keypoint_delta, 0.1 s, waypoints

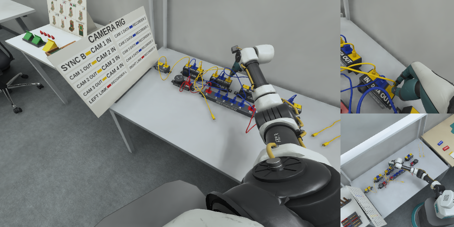R 354 517 673, -20 98 6, 26 -1 97, 0, tips 15 39 125, 16 55 126, 6 44 66, -10 40 59, -21 40 53. Base. Head -29 50. Camera 1402, 2 80 60, 100 -3 0

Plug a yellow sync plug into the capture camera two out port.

R501507499499500498499500498t501511497i502490497m500501499r499502499l501500500 B500500500 E499500
